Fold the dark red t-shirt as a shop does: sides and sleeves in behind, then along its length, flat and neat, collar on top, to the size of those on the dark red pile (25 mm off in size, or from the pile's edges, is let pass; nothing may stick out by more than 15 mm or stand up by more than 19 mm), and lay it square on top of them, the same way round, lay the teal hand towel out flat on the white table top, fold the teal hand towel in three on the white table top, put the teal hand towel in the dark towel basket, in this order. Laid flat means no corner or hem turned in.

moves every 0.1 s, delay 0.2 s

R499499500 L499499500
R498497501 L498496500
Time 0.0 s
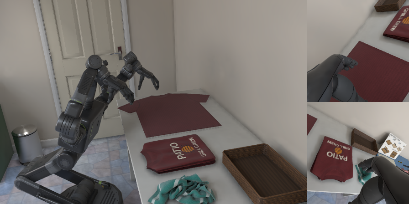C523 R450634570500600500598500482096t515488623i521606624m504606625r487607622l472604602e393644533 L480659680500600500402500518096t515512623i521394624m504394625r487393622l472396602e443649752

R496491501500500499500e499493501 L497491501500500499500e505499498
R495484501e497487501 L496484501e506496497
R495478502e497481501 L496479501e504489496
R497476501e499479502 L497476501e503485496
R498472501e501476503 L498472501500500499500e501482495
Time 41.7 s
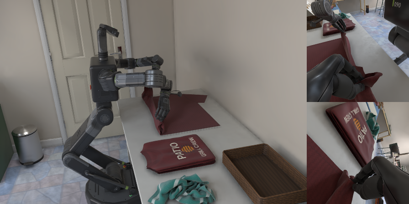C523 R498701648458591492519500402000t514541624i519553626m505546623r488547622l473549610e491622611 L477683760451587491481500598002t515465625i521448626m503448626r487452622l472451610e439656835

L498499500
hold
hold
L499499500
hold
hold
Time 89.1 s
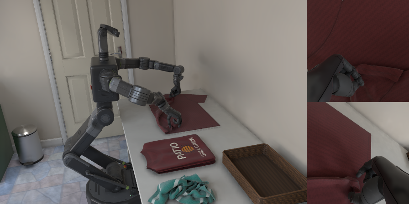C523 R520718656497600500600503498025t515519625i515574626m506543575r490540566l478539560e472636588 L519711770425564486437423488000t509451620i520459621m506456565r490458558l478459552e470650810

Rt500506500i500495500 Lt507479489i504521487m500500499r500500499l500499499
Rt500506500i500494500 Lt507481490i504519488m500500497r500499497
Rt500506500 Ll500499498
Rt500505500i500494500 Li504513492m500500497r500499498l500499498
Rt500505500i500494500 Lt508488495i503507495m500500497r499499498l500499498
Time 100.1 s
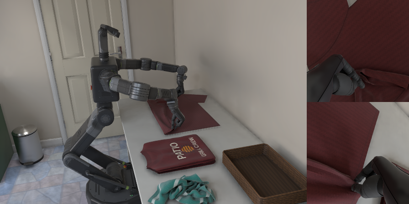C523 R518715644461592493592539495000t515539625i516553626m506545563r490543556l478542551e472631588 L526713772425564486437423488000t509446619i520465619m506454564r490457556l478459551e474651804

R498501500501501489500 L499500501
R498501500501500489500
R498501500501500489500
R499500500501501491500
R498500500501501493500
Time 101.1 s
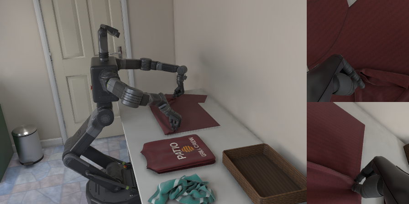C523 R518717644491600498599509494000t515539625i516553626m506545563r490543556l478542551e462635583 L526713772425564486437423488000t509446619i520465619m506454564r490457556l478459551e474651804

Rt504533485i506469484
Rt502518492i503483492m500499504r500499502l500499501
Rt501498498i500505500m500500507r500498507l501498505
Rt500488499i498514499m500499510r500498506l501498508
Rt499486499i496515499
Rm500500502r500500502
Rt500496500i499504500m500500502r500500502
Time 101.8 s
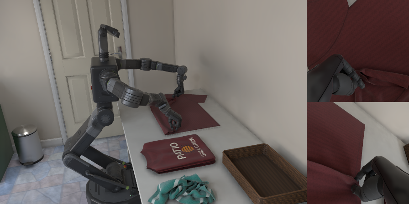C523 R518717644491600498599509494004t515534624i516561626m506544571r490541562l479539557e462635583 L526713772425564486437423488000t509446619i520465619m506454564r490457556l478459551e474651804

Ri500499500r500500502l500500501
Ri500499500r500500502
Ri500499500
Rt500502500i500498500r500499501
Rt501507499i501494499m500500498r500500499l501500499
Rt501509498i502491498m500500497r500500497l501500497
Rt500498500i500501500m500500501r500500501l500499500
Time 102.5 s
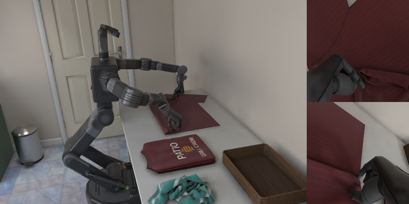C523 R518717644491600498599509494013t515527624i515567625m506543574r490540565l478539559e462635583 L526713772425564486437423488000t509446619i520465619m506454564r490457556l478459551e474651804

Rm500500502
Rr500500502l500500502
Rr500500501
hold
hold
hold
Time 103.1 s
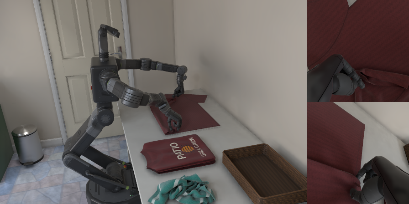C523 R518717644491600498599509494013t515527624i515566625m506543574r490540566l479539560e462635583 L526713772425564486437423488000t509446619i520465619m506454564r490457556l478459551e474651804

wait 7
R499499500500500498500
R500500500501500496500
R501502500501500494500
R502502500501500493500
R504500500501500494500
R506499500
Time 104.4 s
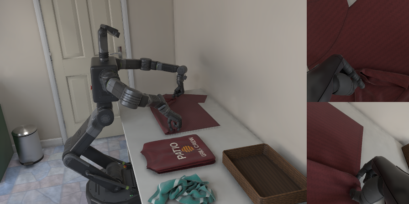C523 R520718644498600500600502494013t515527624i515566625m506543574r490540566l479539560e461636582 L526713772425564486437423488000t509446619i520466619m506454564r490457556l478459551e474651804

R508498500
R508499501500500499500
R508499501
R507498500
R507498500500500499500
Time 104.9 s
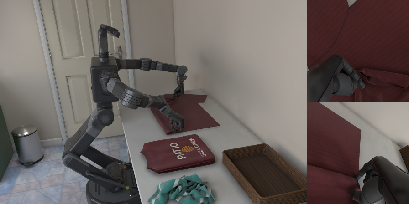C523 R523718644501600500600499494013t515526624i515566625m506543574r490540566l479539560e462637582 L526713772425564486437423488000t509446619i520466619m506454564r490457556l478459551e474651804

R507498500
R507499501500500499500
R507499500t500501501
R507499500500500499500
R506498500
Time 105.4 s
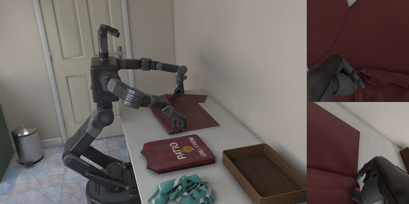C523 R528718644502600501600498494014t515526624i515566625m506543574r490540566l479539560e464636584 L526713772425564486437423488000t509446619i520466619m506454564r490457556l478459551e474651804

R504499500
R502499501500501499500
R500499501
Rt499501499
hold
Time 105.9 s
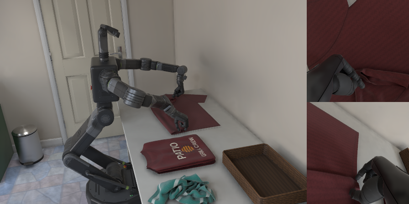C523 R530718644504600501600497494013t515527625i515566625m506543574r490540566l479539560e465636584 L526713772425564486437423488000t509446619i520466619m506454564r490457556l478459551e474651804

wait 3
R500497501t500499500i500502500 L499496501499501498500
R500494501t500493500i500508500 L499493502498503496500t508491496i501506496m500501500r500501501
R500491502t500485500i500513501 L498489503497505494500t505515504i497481506m500502503r500500503l501501504
R499489502t500482499i500516500 L498487503496506493500t505538506i496459508m500502508r500502505l501502507
R499487502t500488500 L498484504494507492500t504537506i496456507m500501505r500502508l500501504
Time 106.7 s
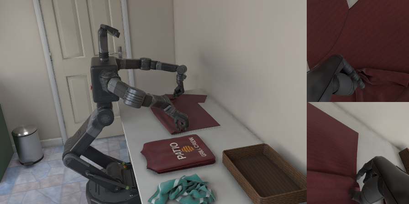C523 R531717644504600501600497494019t515523624i515571625m506543574r490540566l479539560e465636584 L526711772427567487434425491000t509447619i519464619m506454564r490457557l478459551e472650808

R500486502500499500500t500495500 L498482505493508491500t506531505i497464505m500500506e488492518
R501486503 L498482505493509490500t503517500i499483499m500500502r500501505l500500502
R501486504 L498483505493509489500m500500504r500500502
R500488504 L497486505494509490500t501505499
R500488504 L497486505494510491500
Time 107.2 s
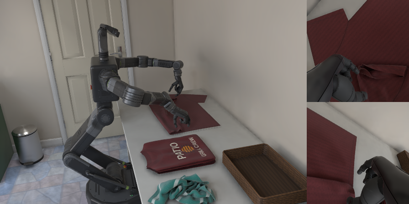C523 R531711645504600501600496494040t515509624i515584625m506543574r490540566l479539560e464634584 L526704774435576489424436507033t514486625i515420626m506456572r490460565l478460557e467647815

R501489503499501500500 L497487505495511491500l501500501
R501489504 L497487505496512491500
R501490504500501500500 L497487505497512492500
R501490504500502501500 L497488505497512493500l500501500
R502490503 L497488505497512492500
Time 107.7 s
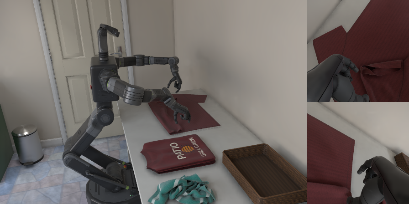C523 R532705647503600500600497494040t515509624i515584625m506543574r490540566l479539560e465633584 L525697777449586494417453530040t515491624i515416625m506456574r490460566l479460559e460646824

R502490504 L497489505497512492500
R501490504500501500500 L497489506498512492500
R501490505500502500500 L497489505498512492500
R502491505500502500500 L497489505497512492500
R502492505 L497489506497513492500
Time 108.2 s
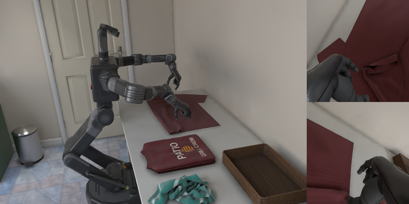C523 R533700649502600500600498491040t515509624i515584625m506543574r490540566l479539560e467631585 L525692780461592500420466549040t515491624i515416625m506456574r490460566l479461559e455646828

R502492504500501501500 L497490506497513492500e491497508
R502491505500501501500 L496491505497512492500
R502491505500502500500 L496491506497512492500
R502492505500502500500 L497491506497512492500
R502494506 L497492507497512492500
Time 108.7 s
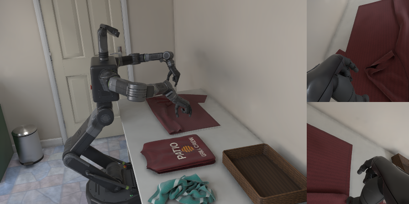C523 R534696651501600500599499488040t515509624i515584625m506543574r490540566l479539560e470630587 L524687783476597503429480568040t515491624i515416625m506456574r490460566l479461559e450645832

R502494506500501501500 L496493506498512492500
R503494505 L497493507498513492500
R503493505500502500500 L497493507497513492500
R502494505 L497494506497511493500
R502496505500501500500 L497496506498509494500
